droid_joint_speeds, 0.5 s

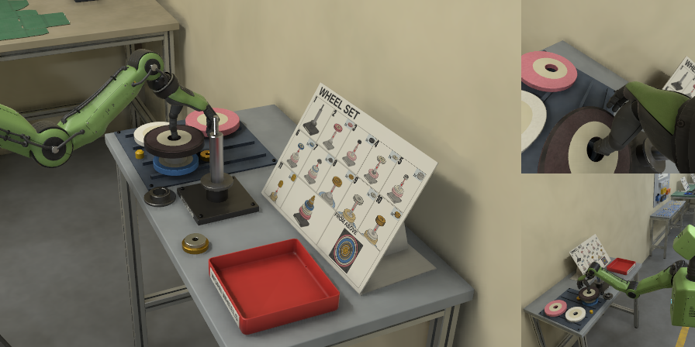R joints 47 17 75 -88 19, 680 -333 96, 0 0 -100, 88 -47 0, 70, tips 15 4 124, 21 90 125, 4 89 125, -13 90 121. Torso joints 628. Base. Camera -338 -1612 930, 61 62 -50, 72 -70 2

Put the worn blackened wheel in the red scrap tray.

[-0.03, 0.00, -0.02, 0.04, 0.01, 0.32, 0.000, 0.010, 0.000, 0.000, -0.008, 0.000, 0.000, -0.008, 0.000, 0.000, -0.009, 0.000, 0.000, 0.000, 0.000, 0.000]
